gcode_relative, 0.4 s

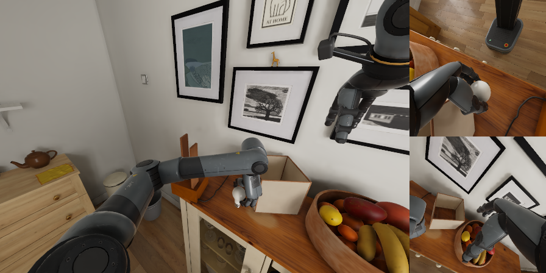R 548 -22 470, 0 0 -100, 100 0 0, 96, tips 17 -13 122, 29 106 123, 6 107 125, -18 107 121. L 551 182 135, 31 49 -81, 35 74 58, 49, tips 17 -13 124, 27 -79 125, 6 -78 125, -13 -40 61. Camera 125 54 585, 74 53 -41, 59 -81 0

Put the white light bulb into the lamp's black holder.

T2 G91 G1 X1.3 Y13.7 Z97.8 A0.3 B0.0 C21.2 S34.0
T2 M100 (middle) 0.0 1.0 -0.3
T2 M100 (ring) -0.1 -1.0 -3.2
